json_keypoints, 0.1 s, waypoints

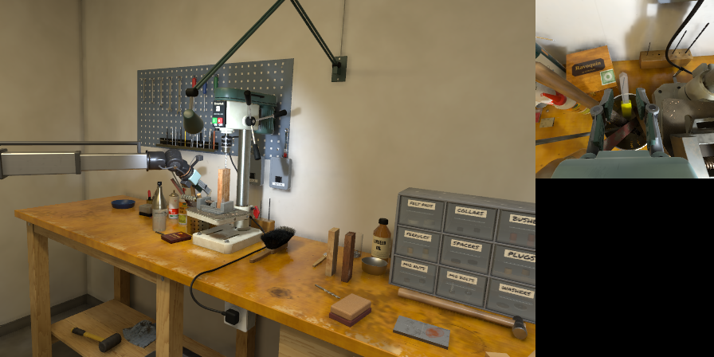R 1061 -190 1091, 75 23 -62, 27 -96 -2, 37. Base. Camera 262 -1541 1372, 65 75 -14, 76 -65 5
{"arm": {"points": [970.5, -217.4, 1165.0, 1052.9, -163.0, 1091.2, 1068.2, -217.3, 1089.9]}, "base": [0.0, 0.0, 0.000]}

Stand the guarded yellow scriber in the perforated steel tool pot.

{"arm": {"points": [939.5, -226.3, 1207.4, 1021.2, -169.4, 1133.7, 1037.9, -228.5, 1132.2]}, "base": [-0.2, 0.2, 0.000]}
